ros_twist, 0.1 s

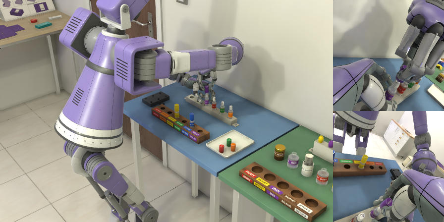R 502 -37 938, 0 0 -100, -68 74 1, 12, tips 15 33 124, 24 60 125, 7 61 125, -10 43 56. L 504 -33 870, -33 -79 -53, -92 38 0, 34, tips 14 -22 124, 24 -71 125, 6 -72 125, -10 -40 66. Base. Camera -742 -1316 1868, 53 68 -51, 78 -63 -3

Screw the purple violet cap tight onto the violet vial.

right_twist: {linear: {x: 0.001, y: -0.004, z: -0.005}, angular: {x: 0.00, y: 0.00, z: 0.00}}
right_gripper: {position: 0.000}
right_thumb: {thumb_x: 0.000, thumb_y: 0.000, thumb_z: 0.000}
right_index: {index_x: 0.000, index_y: 0.000, index_z: 0.000}
right_middle: {middle_x: 0.000, middle_y: 0.000, middle_z: 0.000}
right_ring: {ring_x: 0.000, ring_y: 0.000, ring_z: 0.000}
left_twist: {linear: {x: 0.000, y: 0.000, z: 0.000}, angular: {x: 0.00, y: 0.00, z: 0.00}}
left_gripper: {position: 0.033}
left_thumb: {thumb_x: 0.004, thumb_y: -0.020, thumb_z: 0.005}
left_index: {index_x: -0.005, index_y: 0.025, index_z: 0.000}
left_middle: {middle_x: 0.000, middle_y: 0.025, middle_z: 0.000}
left_ring: {ring_x: 0.000, ring_y: 0.000, ring_z: 0.000}
cmd_vel: {linear: {x: 0.000, y: 0.000}, angular: {z: 0.00}}
